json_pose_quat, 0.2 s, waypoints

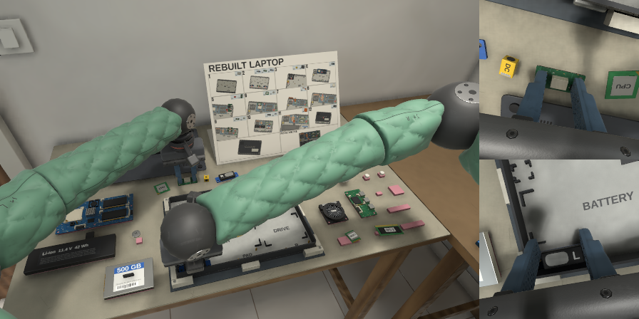R 652 256 37, 35 0 -94, -1 -100 0, 46. L 922 237 17, 0 -1 -100, 1 100 -1, 29. Camera 286 254 635, 72 -20 -66, -26 -97 1
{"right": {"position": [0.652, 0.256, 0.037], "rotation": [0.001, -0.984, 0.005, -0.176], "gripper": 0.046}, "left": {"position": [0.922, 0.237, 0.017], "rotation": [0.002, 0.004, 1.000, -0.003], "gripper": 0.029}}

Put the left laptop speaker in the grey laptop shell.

{"right": {"position": [0.653, 0.256, 0.034], "gripper": 0.037}}
